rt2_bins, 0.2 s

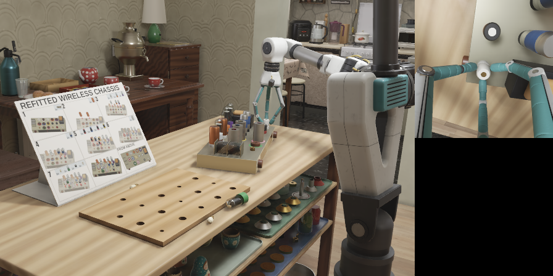R 681 -520 81, 4 0 -100, 99 14 4, 28, tips 0 -21 198, 16 11 199, -19 8 199. Base. Camera -410 1047 548, 64 -72 -28, -74 -67 3

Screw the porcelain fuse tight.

0 128 128 128 125 129 187 208 128 127 129 130 128 128 128 129 128 128 128 128
